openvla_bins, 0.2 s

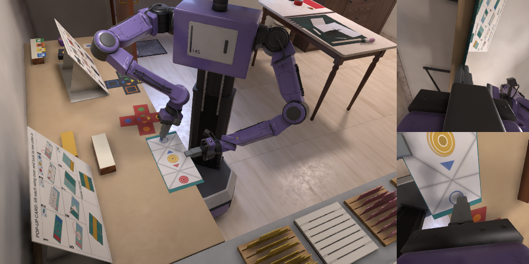R -158 9 1277, -38 77 51, -83 -4 -56, 0. L -47 99 1252, -90 23 -36, 8 -73 -68, 1. Base. Camera 1726, 8 -73 -68

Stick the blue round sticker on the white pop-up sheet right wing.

128 127 129 128 128 128 0 128 128 128 128 128 128 0 128 128 128
